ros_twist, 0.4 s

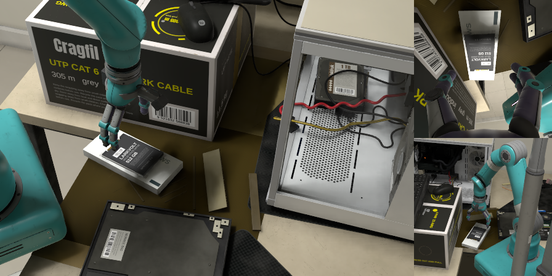R 344 33 109, -2 3 -100, -86 -51 0, 90, tips 0 -53 122, 10 52 123, -10 52 123. Camera 108 -675 846, 34 60 -72, 88 -48 2

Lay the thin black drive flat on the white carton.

twist: {linear: {x: 0.043, y: -0.127, z: 0.146}, angular: {x: 0.00, y: -0.01, z: 0.25}}
gripper: {position: 0.090}
thumb: {thumb_x: 0.000, thumb_y: 0.000, thumb_z: 0.000}
index: {index_x: 0.000, index_y: 0.000, index_z: 0.000}
middle: {middle_x: 0.000, middle_y: 0.000, middle_z: 0.000}
